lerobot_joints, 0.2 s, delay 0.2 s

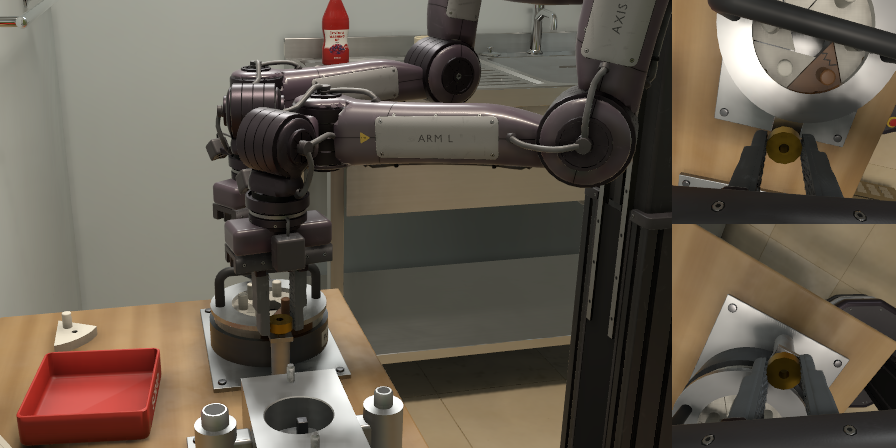R joints 4 -1 -11 86 -69 -90 -44, 408 -88 73, 0 0 -100, -83 -56 0, 27. L joints 4 -2 -33 86 70 -90 63, 409 92 74, 0 0 -100, -99 -15 0, 29. Torso joints 859. Base. Camera 540 959 490, -21 -92 -32, -98 22 0
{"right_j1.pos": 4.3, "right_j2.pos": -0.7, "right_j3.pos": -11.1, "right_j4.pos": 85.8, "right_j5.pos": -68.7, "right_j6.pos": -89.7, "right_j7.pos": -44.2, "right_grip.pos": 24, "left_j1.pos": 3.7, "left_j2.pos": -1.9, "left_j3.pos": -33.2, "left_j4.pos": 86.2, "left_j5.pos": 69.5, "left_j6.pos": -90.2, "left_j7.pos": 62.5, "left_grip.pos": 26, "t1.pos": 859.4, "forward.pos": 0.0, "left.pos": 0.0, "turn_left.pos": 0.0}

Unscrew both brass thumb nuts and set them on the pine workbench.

{"right_j1.pos": 4.3, "right_j2.pos": -1.0, "right_j3.pos": -10.9, "right_j4.pos": 85.6, "right_j5.pos": -68.2, "right_j6.pos": -90.1, "right_j7.pos": -95.6, "right_grip.pos": 36, "left_j1.pos": 3.6, "left_j2.pos": -2.0, "left_j3.pos": -33.1, "left_j4.pos": 86.0, "left_j5.pos": 68.5, "left_j6.pos": -90.1, "left_j7.pos": 114.0, "left_grip.pos": 36, "t1.pos": 859.7, "forward.pos": 0.0, "left.pos": -0.2, "turn_left.pos": 0.0}
